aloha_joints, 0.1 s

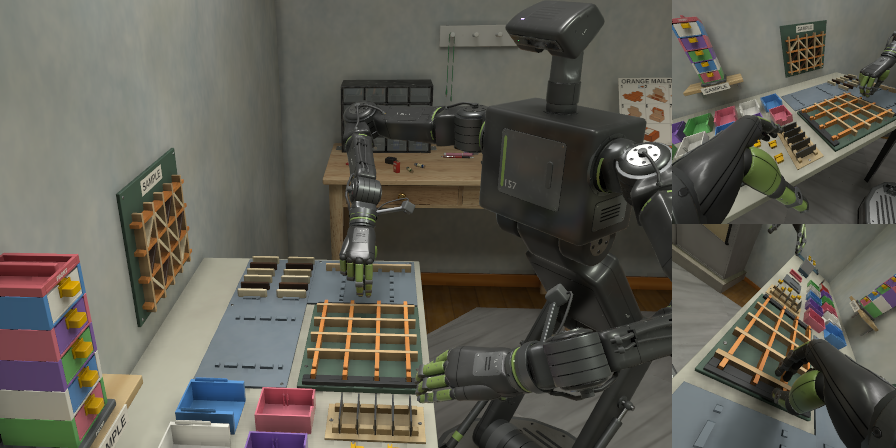R joints 84 71 -110 127 56 -31 22, 386 -189 61, 5 5 -100, 67 74 7, 16, tips 15 31 124, 24 62 126, 6 62 126, -10 38 65, -21 40 57. L joints 58 51 -48 65 117 -76 -35, 534 271 146, -26 -46 -85, -70 70 -16, 96, tips 15 12 123, 21 -106 124, 4 -106 125, -13 -107 122, -28 -104 102. Torso joints 417. Base. Camera 1103 816 731, -50 -78 -38, -84 54 -2
[1.012, 0.886, -0.843, 1.143, 2.045, -1.328, -0.603, 1.00, 0.015, 0.012, 0.123, 0.021, -0.106, 0.124, 0.004, -0.106, 0.125, -0.013, -0.107, 0.122, -0.028, -0.104, 0.102, 1.463, 1.243, -1.922, 2.222, 0.979, -0.543, 0.391, 0.17, 0.015, 0.031, 0.124, 0.024, 0.062, 0.126, 0.006, 0.062, 0.126, -0.010, 0.038, 0.065, -0.021, 0.040, 0.057, 0.417, 0.000, 0.000, 0.000]

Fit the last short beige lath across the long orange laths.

[1.011, 0.887, -0.843, 1.145, 2.045, -1.327, -0.602, 1.00, 0.015, 0.012, 0.123, 0.021, -0.106, 0.124, 0.004, -0.106, 0.125, -0.013, -0.107, 0.122, -0.028, -0.104, 0.102, 1.487, 1.396, -1.969, 2.266, 1.111, -0.502, 0.171, 0.17, 0.014, 0.031, 0.124, 0.024, 0.063, 0.125, 0.006, 0.063, 0.126, -0.010, 0.039, 0.065, -0.021, 0.040, 0.059, 0.417, 0.000, 0.000, 0.000]
